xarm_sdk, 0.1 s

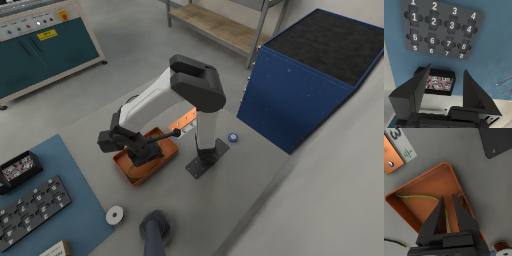R 194 -169 24, -3 -14 -99, -96 27 -1, 20. L 399 297 105, -6 2 -100, 2 100 2, 75. Camera -108 -49 635, 41 -39 -82, -69 -73 0
right.set_servo_cartesian([194.1, -169.2, 24.5, -179.4, -8.1, -105.8])
right.set_gripper_position(228)
left.set_servo_cartesian([399.1, 297.5, 105.1, 178.9, -3.4, 179.0])
left.set_gripper_position(850)

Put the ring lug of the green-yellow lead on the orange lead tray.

right.set_servo_cartesian([190.9, -185.9, 27.9, -179.5, -7.0, -104.1])
